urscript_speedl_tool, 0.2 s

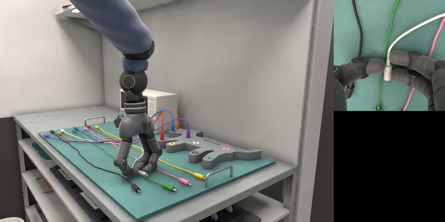R -78 325 728, 5 100 -5, 66 1 75, 6, tips 0 -18 159, 15 9 160, -15 14 161. Base. Camera 1230, 0 19 98, 100 0 0

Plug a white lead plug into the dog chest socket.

speedl(in_tool([0.000, 0.000, 0.000, 0.00, 0.00, 0.00]), a=5)
rq_move(249)
set_thumb([0.000, 0.000, 0.000])
set_index([0.000, -0.015, 0.000])
set_middle([0.000, 0.000, 0.000])
set_base([0.000, 0.000, 0.00])
